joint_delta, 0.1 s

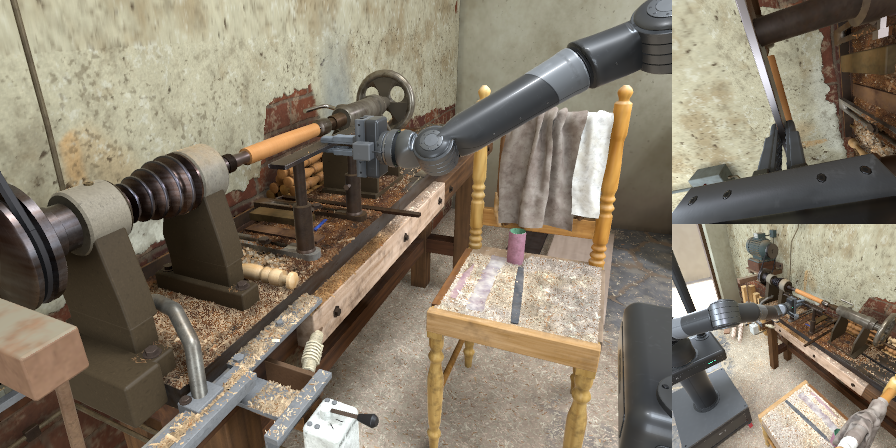R joints -27 64 65 104 -17 -40 47, 229 762 994, 1 100 0, 0 0 -100, 8. Camera -588 290 1206, 80 46 -38, 47 -88 -6

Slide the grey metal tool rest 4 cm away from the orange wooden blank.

R507494499512503501500492
